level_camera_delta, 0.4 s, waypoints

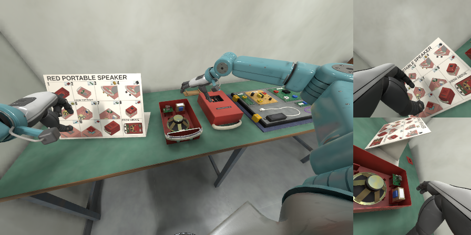R 99 349 530, 8 98 17, -86 -2 52, 96, tips 15 -32 110, 21 126 111, 4 126 112. L -316 243 254, -11 91 41, 26 42 -87, 23, tips 15 -20 124, 15 -73 125, 6 -43 74. Base. Head -29 43. Camera 484, 0 68 73, 100 0 0

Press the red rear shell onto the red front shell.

R583497495491549507500t500500500i500500500m500501499 L500500500500500500499t500500500i499500500m500500500 B500500500
